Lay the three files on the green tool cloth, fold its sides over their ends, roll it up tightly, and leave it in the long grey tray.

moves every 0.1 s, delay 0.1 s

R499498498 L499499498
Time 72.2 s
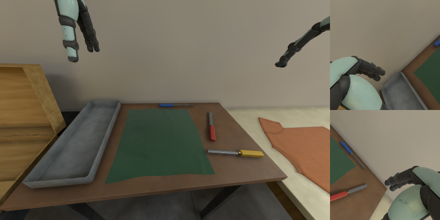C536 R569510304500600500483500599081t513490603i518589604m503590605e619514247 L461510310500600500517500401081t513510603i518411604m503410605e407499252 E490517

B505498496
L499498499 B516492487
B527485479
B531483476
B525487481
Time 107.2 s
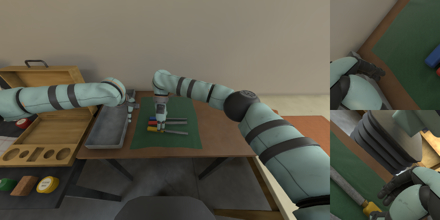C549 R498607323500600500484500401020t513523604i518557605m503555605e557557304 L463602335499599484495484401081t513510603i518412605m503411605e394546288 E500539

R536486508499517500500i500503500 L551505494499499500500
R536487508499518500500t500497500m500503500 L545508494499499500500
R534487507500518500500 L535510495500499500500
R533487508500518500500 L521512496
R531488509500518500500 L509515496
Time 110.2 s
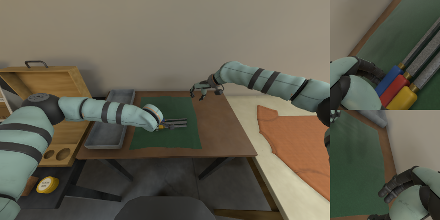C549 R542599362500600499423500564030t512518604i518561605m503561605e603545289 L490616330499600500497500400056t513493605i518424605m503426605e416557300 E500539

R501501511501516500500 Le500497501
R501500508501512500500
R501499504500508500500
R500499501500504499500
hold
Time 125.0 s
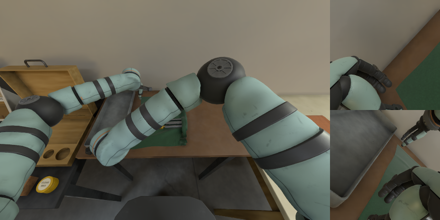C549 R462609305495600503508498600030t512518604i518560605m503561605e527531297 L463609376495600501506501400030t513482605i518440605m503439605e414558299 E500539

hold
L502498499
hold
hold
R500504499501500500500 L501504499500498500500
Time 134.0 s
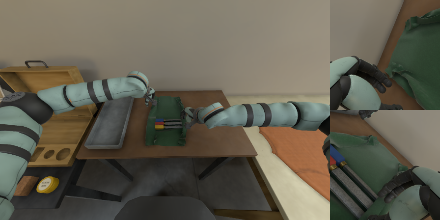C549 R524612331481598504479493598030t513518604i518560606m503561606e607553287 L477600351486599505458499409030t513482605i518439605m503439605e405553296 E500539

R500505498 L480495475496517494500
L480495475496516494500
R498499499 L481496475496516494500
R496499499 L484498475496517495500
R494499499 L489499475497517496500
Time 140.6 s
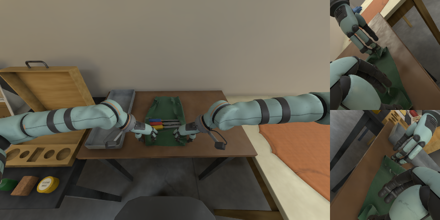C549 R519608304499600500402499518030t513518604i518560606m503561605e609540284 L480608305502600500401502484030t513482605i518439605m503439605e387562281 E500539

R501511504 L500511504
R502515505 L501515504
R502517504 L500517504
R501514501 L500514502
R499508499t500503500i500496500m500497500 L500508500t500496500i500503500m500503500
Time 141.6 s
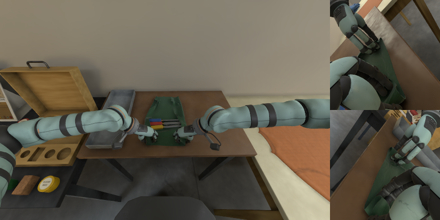C548 R518616307498600501402498518024t512518605i518554606m503555605e608546287 L481617308501600500401501484023t512481605i518444605m503445605e389568282 E500539

R498503501t501507500i500495500m500495500 L503503501t501490498i500504499m500502499
R497503500t501508500i500493500m500495500 L503502500t502484496i499508498m500504499
R497503500t501508499i500492499m500495500 L503502500t502482495i499509497m500505498
R497503500t501509499i500491499m500494500
R497503500t500510499i500492499m500494500 L501500500i500504499
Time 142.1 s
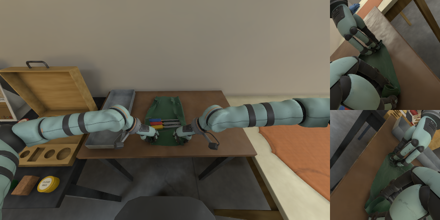C549 R517616307498600500402498518012t513522605i518545606m503547606e606546288 L483617308502600500401502484000t514465601i517453603m503451603e390568283 E500539

R497502500i500494498m500494499 L502499500t500496499
R497502500t500509499i500495498m500494499 L502500500
Rt500509499m500495500 Lt500495499i500503499m500501500
Rt500509499m500496500 L500499500i500503499m500502500
R499499500t500509499 L500496500
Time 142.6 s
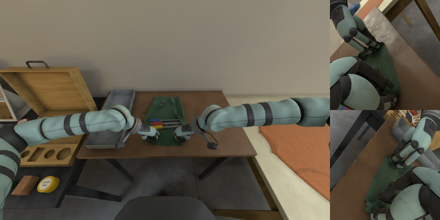C549 R516616308498600500402498518000t512527606i518540604m503540606e606546288 L484617308502600500401502484000t513465602i517454603m503453603e391568284 E500539

R499495501t500506499i499502501 L500492501t501494498i500504499
R499488502t501511496i499497499m501496498 L500487503m500501500
R500483502t501516494i498492497m501494497 L500483503
R500485502t502518494i499490496 L500485501t501494498i500505498m500501500
R500489501t501517494 L501489500
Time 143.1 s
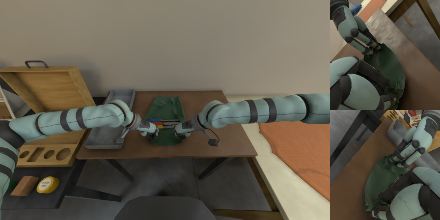C549 R516611309498600501402497518000t513531605i517541605m503539606e606543287 L484611309502600500401502484000t513465602i518453604m503454603e391565284 E500539

R500494500 L500494500m500501500
Rt501516494i498490496 Li499506498
Rm501495497 L500499500m500501500
hold
Lt501493498m500501500
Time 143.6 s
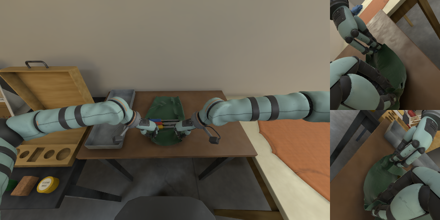C549 R516609309497600500402497518000t513532605i519541605m504538606e606542287 L484610310502600500401502484000t513465602i517454604m503455603e391563284 E500539

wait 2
R500499498 Li500507498m500502500
Lt501493497
hold
R500499499 Lt501492497i499507497
hold
R501498500499500500500 L499498500499500500500
R503496502496500500500 L498497502496500500500
R505493505492500500500 L495494506492499500500
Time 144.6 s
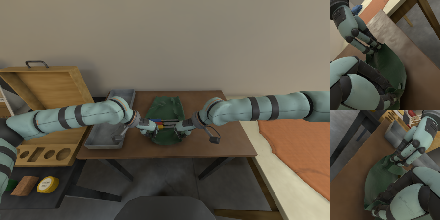C549 R517609310497600498402498518000t513532605i519541605m504538606e607542287 L483609310502600497401501484000t513465603i517454604m503456604e391563285 E500539

R507490509489500499500 L492492510488499500500
R507489514487500500500 L492491514486500500500
R505488518485500500500 L494490518486500500500
R503489522485500500500 L496491522486500500500
R501493527486501500500 L498494524487500500500
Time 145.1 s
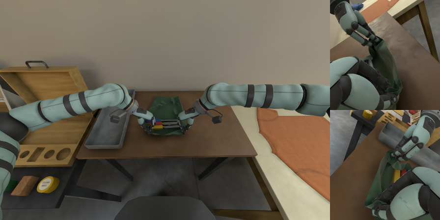C549 R520604317498597475402503518000t513532605i519541605m504538606e605542288 L480605317502597475401497483000t513465603i517454604m503456604e393560287 E500539

R500499528486501500500 L499499524486500500500
R499505527486500500500 L499505523485500501500
R499511523486500500500e471526516 L500509520485500501500
R500517518485501500500e471532513 L500513516486500500500
R500517512488501500500e474528510 L500513511489499500500
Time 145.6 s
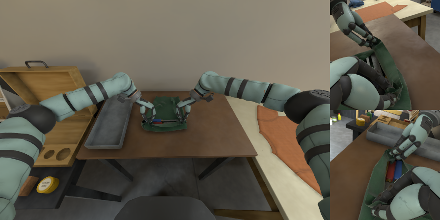C549 R520607330497586448402507517000t513532605i519541605m504539606e592551296 L480608329501585448401492485000t513465603i517454604m503456604e406562295 E500539

R500512506492500500500e480520506 L500510505492499500500e519514505
R500506501495500500500e487512503 L500506501495500500500e514512502
hold
hold
hold
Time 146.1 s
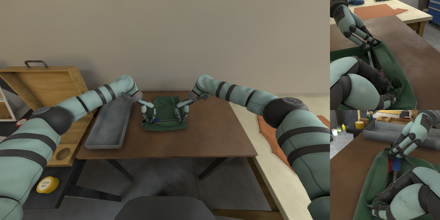C549 R520611333497579439402508516000t513532605i519541605m504539606e584560299 L480611332502579438401491486000t513465603i517454604m503456604e414567298 E500539

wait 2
R500499499i498491496
Rt501510496i499497498m500501498 Lt501497499i500503499m500497501
Rt500498499i499508501m499511501 Lt500507501i500495500m500491501
Rt500490500i500514501m500520502 Lt500514502i500489501m500487502
Rt500487500i500516500m500516500 Lt500515502i500489501m500486502
Rt500490500i500511499m500513499 Lt500509501m500487503
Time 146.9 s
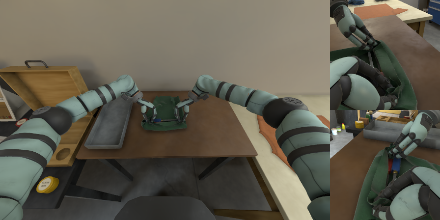C549 R520612333497579439402509516005t513530604i518547606m503548606e584560299 L480611332502579438401491486007t513470604i517449605m504452603e414567298 E500539

Rt500496500m500508498 Lm500488502
Ri500501500m500503500 Lm499489503
Rt500498500i500502500m500501500
R500496503t500497500i500503500 L499497501m499492503
R500493507e491503503 L499493504501500501500e507500502
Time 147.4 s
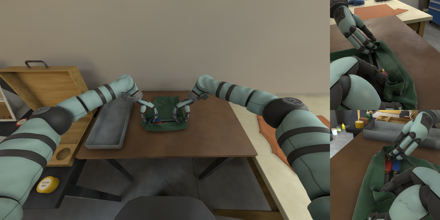C549 R520611333497579439402509516027t513520604i518559605m503560605e583560299 L480611332502579438401491486024t513479605i517442605m504442604e415566298 E500539

R499490513503500500500e488504503 L496489505504501502500m499495502e503500501
R500487518506500500500e486502504 L492487503508503503500m500502500
R500485521511500499500e488501504 L488488499512504503500m500506499
R499485523515500499500e490502503 L486489496515505504500
R499488524517500500500e491504502 L485490495516505504500m500504499
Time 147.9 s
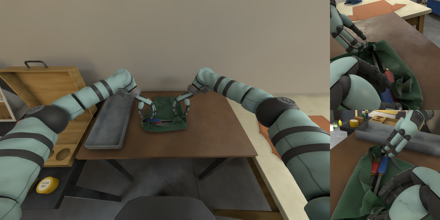C549 R520607342497584446402507517030t513518604i518561605m503560605e579560300 L476606334497585448401489488026t513479605i517442605m503438606e411565297 E500539

R499492525519500500500e492503502 L485492495515505504500
R499497524519500499500 L485496495515505505500
R498500523519500499500 L485499495515505505500
R498502522519500499500 L485501494515505504500
R498503522519500499500 L485502493515505504500
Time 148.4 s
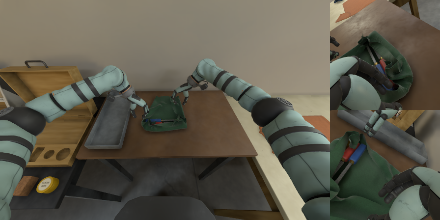C549 R519604357498597478402503518030t513518604i518561605m503560605e577561301 L467604333485596477402483494025t513479605i517442605m503442605e400561292 E500539

R498503522519500499500 L486505494513505503500
R498504522519500499500 L489508495510504503500
R498504521518500499500 L495511496506502502500
R498503519517500500500 L501513497
R499502514513500500500 L507509497
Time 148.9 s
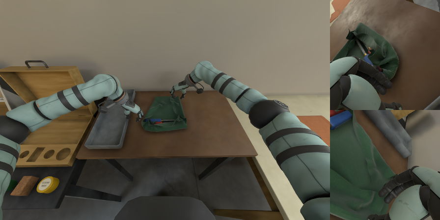C549 R518607373500599516402498518030t513518604i518561605m503560605e576564301 L461610331479598500402479497025t513479605i517442605m503442605e392564285 E500539

R499501509508500500500 L512502498
R500500503504500500500 L515498499
L516496499
L515496498
L514496498
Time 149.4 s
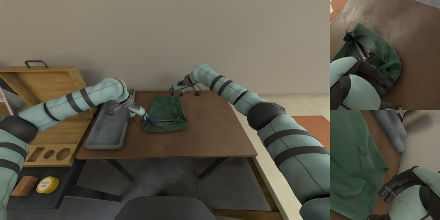C549 R517608377500597526402496518030t513518604i518561605m503560605e576565300 L467611331479598500402479497025t513479605i517442605m503442605e396565288 E500539

L513497499
L512499499
L510500499
R500498499 L507499499
L504494500
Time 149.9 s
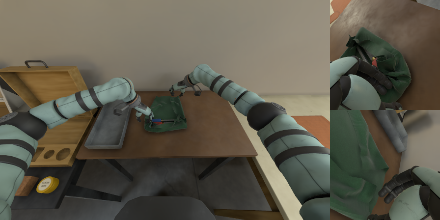C549 R517608377501597526402496518030t513518604i518561605m503560605e576565300 L473611331479598499402479497024t513479605i517442605m503442605e400565291 E500539

L502489502
L500484510
L498481517
L497483518
L498487516
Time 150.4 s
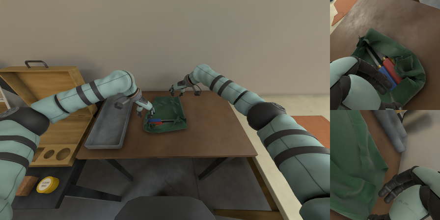C549 R517608377500597526402496518030t513518604i518561605m503560605e576565300 L474605335479598499402479497024t513479605i517442605m503442605e403562293 E500539

L499493508
hold
L500498499
hold
L501498497t500503500i500498500m500498500
L506496490500500498500t500507500i500493500m500493500
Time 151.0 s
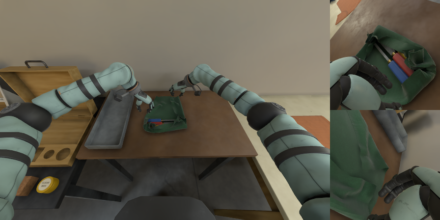C549 R517608377500597526402496518030t513518604i518561605m503560605e576565300 L474602340479598500402479497024t513479605i517442605m503442605e405560295 E500539

L512494482500500495500m500494500
L517493473501500491500
L519494467501500489500
L514500470500500489500
L509508476499500491500
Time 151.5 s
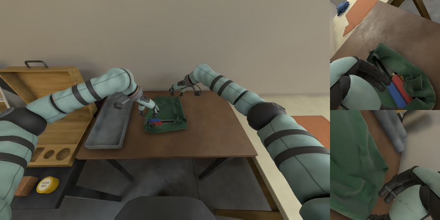C549 R517608377500597526402496518030t513518604i518561605m503560605e576565300 L481600329490600501401491497037t513486605i517435605m503436606e401562292 E500539

L504513486500500494500
L501515494
L500513497
L501509498
L501504499
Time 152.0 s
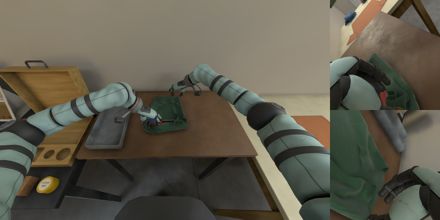C549 R517608377500597526402496518030t513518604i518561605m503560605e576565300 L484607322500600501400500497038t513486605i517435605m503436606e398570288 E500539

L500501499
hold
Lt500496500i500503500m500503500
Lt500490500i500509500m500509500
L500498499t500488500i500512500m500512500
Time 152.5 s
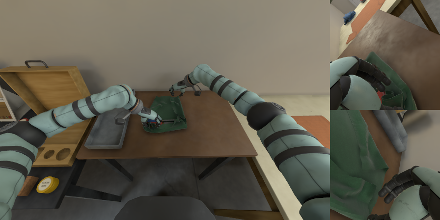C549 R517608377500597526402496518030t513518604i518561605m503560605e576565300 L484608322500600501400500497037t513485605i517436605m503436605e398571287 E500539

Lt500495499i500503499m500502499
Lt500499500i500502500m500502500
Li500501500m500501500
Lt500495499i500506499m500504499
Lt501490497i500508498m500505498
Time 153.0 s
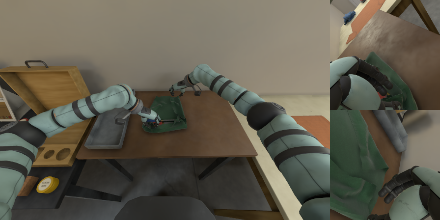C549 R517608377500597526402496518030t513518604i518561605m503560605e576565300 L484608322500600501400500497019t513477605i517445605m503445605e398571287 E500539

Lt501487496i500509497m500505498
hold
L499499499
Li500502500m500502500
hold
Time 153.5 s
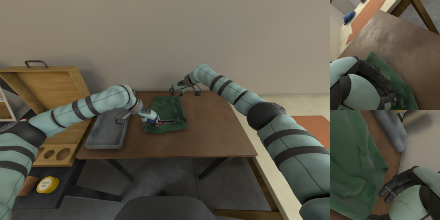C549 R517608377500597526402496518030t513518604i518561605m503560605e576565300 L483608322500600501400500497001t514466601i518453603m503450603e397571287 E500539

hold
L499498499t500497499i500503499m500502500
Lt500496499i500504499
hold
Lt500495499m500502500
L499499498i499504499
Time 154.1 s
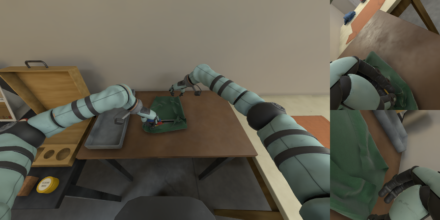C549 R517608377500597526402496518030t513518604i518561605m503560605e576565300 L483608322500600501400500497000t513465602i518454604m503453603e397571287 E500539

Li499505499
Lt501495499m500501500
Lt501494498i500506498m501502500
L500498500499500500500t501493498i500506498
L499498503496500500500
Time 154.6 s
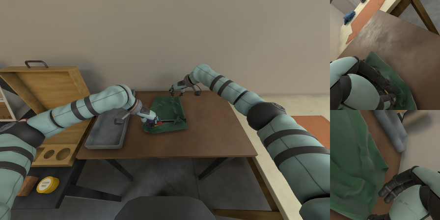C549 R517608377500597526402496518030t513518604i518561605m503560605e576565300 L483608322500600500400500497000t513465602i518454604m504455604e397571287 E500539

L498498506492500500500
L498497510487500500500t501493497i499507497m500502499
L498497514484500500500
L497500515483500500500
L497504514483500500500
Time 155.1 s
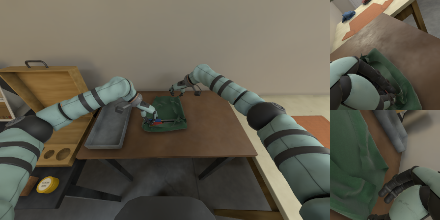C549 R517608377501597526402496518030t513518604i518561605m503560605e576565300 L481608327500598478400499497000t513465602i517454604m504456604e402569291 E500539

L498505512482500500500i500507498
L499506510483500501500
L500505507487500501500
L500504504491500500500
L500502501496500500500
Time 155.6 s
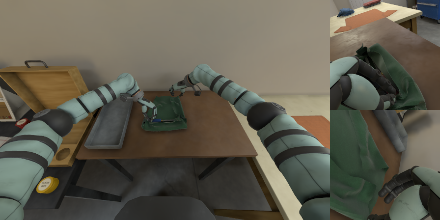C549 R517608377500597526402496518030t513518604i518561605m503560605e576565300 L480611332500586449400498498000t512465602i518455605m504456604e414569297 E500539

hold
Lt501492497
L500499498500500500500
hold
L500499499
hold
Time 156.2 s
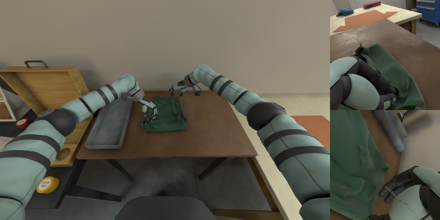C549 R517608377500597526402496518030t513518604i518561605m503560605e576565300 L480611333500585447400498498000t512465602i518455605m504456604e416569298 E500539

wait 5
L500499500
L500498503
L501498505
L501498506e512503503
L501498505e512504502
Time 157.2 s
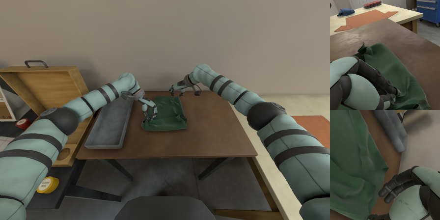C549 R517608377500597526402496518030t513518604i518561605m503560605e576565300 L481611335500585447400498498000t512465602i518455605m504456604e418569298 E500539

L501498503e510503502
L502498501t501497499i500502498m500499500
Lt501505501i500495500m499493501
L502498499t500511502i500491501m499490502
Lt500512502i500491501
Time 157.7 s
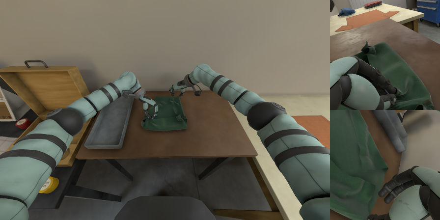C549 R517608377500597526402496518030t513518604i518561605m503560605e576565300 L481611337500585447400498498001t513466603i518453604m504452604e421570299 E500539

L502499498t500508502
L502499499t500503500m500497500
L502497501t500503500i500497500m500495500
L501494504m501495500
L500491509502500500500m500498500
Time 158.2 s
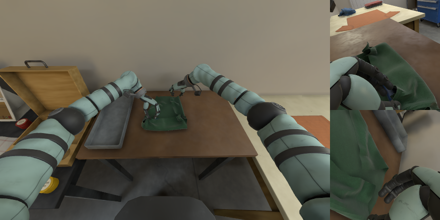C549 R517608377500597526402496518030t513518604i518561605m503560605e576565300 L482610338500585447400498498020t513477604i518444605m503444605e423570299 E500539

L500489513505500500500t500503500i500498500m500498500e514497504
L500487517510500500500t500504500i500496500m500497500
L500487520513499500500
R500498498 L500489522515499500500
L500492522517499500500
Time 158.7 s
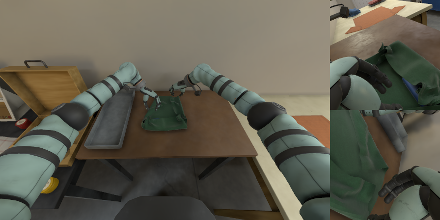C549 R517608377500597526402496518030t513518604i518561605m503560605e576565300 L482605348500592461400499497028t513481604i518440605m504440605e427566301 E500539

L500496522517497500500
L500499522517496500500
L500501521517496501500
L500503521517496500500
L500503521517496500500
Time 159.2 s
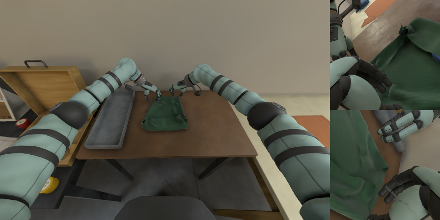C549 R517608377500597526402496518030t513518604i518561605m503560605e576565300 L483605362501600493400500491029t513482604i518439605m504440605e426565301 E500539

L501502521516496500500
L501502520516496500500
L501503518515496500500
L500502514511497500500
L500500508507498500500
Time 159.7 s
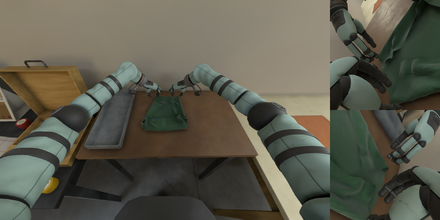C549 R517608377500597526402496518030t513518604i518561605m503560605e576565300 L483607375500598521401504484029t513482604i518439605m504440605e425568300 E500539

L500499503504499500500
hold
hold
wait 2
L500499497
hold
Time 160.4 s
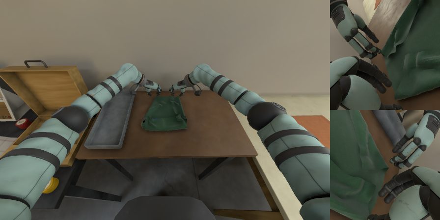C549 R517608377500597526402496518030t513518604i518561605m503560605e576565300 L483608377500597526401504483029t513482604i518439605m504440605e425569300 E500539

hold
hold
R501504500501500500500 L505503500
R501511501 L509508503
R501515501 L511513504501500499500
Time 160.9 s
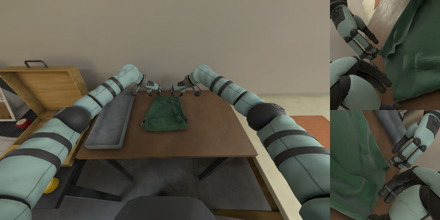C549 R517610378500596527402496518030t513518604i518561605m503560605e576566300 L485609378500597526401504483029t513482604i518439605m504440605e426570300 E500539

R501515500 L510516503
R501512499 L505513500
R500507499t500503500i500498500m500498500 L501508498t500497500i500502500m500503500
R499503498t500505500i500496500m500496500 L501503498t500494500i500505500m500505500
R498503499 L502502499t501495500m500505500
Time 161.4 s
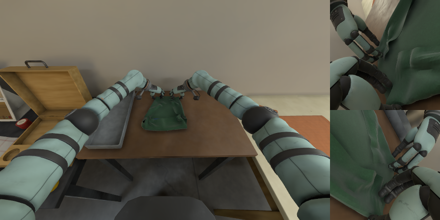C549 R518616379501596527402496518029t512518604i518560605m503559605e573569300 L488616379501596527402505483028t511481604i518440605m504441605e433572301 E500539

R497503501500500501500i500496500m500496500 L503501501t502495500i500505500m500505500
R497502501t502505500i500496500m500496500 L503501501t502494500i500505500m500504500
R497502500t502506500i500496500m500496500 L503501500
R497502500i500496501m500496501 L502501500t502495499
R497502500t502507499i500496500m500496500 L502501500t503490498i499505499m500503499
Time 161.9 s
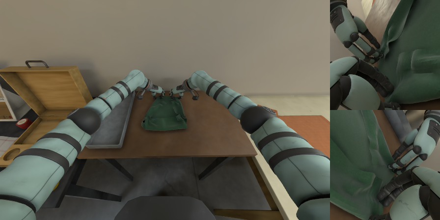C549 R516616379500596527402495518022t511519605i518554605m504553605e572569301 L489616380500596527402505483017t511477605i518448605m504447605e434572301 E500539

R497502500t502507500i500495500m500495500 L502501500t503485496i499508497m500505498
R497502500t502506500i500495500m500495500 L502501500
R498502500t501505500i500496500m500495500 L502500500t501492497i500505498m500504499
R498502500t501507500i500495500m500495500 L502499499
R497502500t501507500i500495500m500495500 L502499499
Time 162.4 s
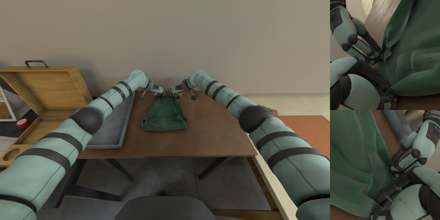C549 R515616379500596527402495518007t511526605i518546605m504545605e570569301 L491616380501596527402505483000t513466602i517454603m504452604e436571301 E500539

Rt501507500i500495500m500495500 Lt501495498i500504499
Rt502508499i500495499m500495499 L501498499
R501499498t502509500i500495499m500495500 L500495498t501494498m500502499
R501494497t502509499 L500491497
R500488496t502509498i500497499m500497499 L500486496t500498500i500502500m500501500
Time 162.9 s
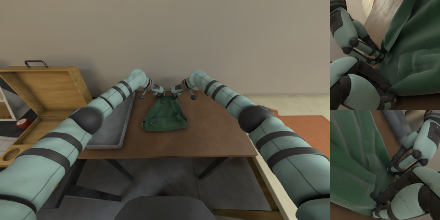C549 R514615379500596527402495518000t511531606i518542605m503541607e570569300 L491615379501596526402505483000t513466602i517454603m504453604e436571301 E500539

R500483495t502516495i499491496m501494497 L499483495t500501501i500500501m500500501
R500484495t502521493i498487495m501493496e503491501 L499485495
R500488495 L500489496i500501500m500501500
L500494497t500499500
hold
